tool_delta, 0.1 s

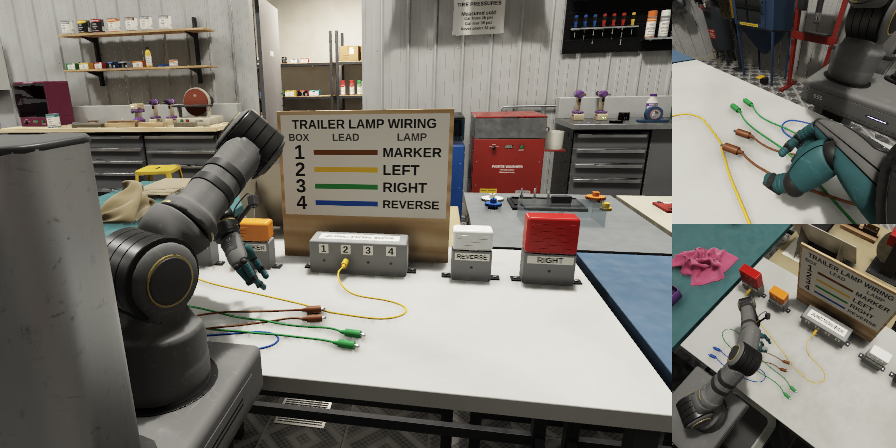R -161 393 928, 58 81 13, 1 15 -99, 16, tips 13 19 104, 13 60 105, 6 36 62. Base. Camera 463, -1 29 96, 100 3 0

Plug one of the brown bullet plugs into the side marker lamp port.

R525524531492508484501t500499500i500500500m500500500 B500500500
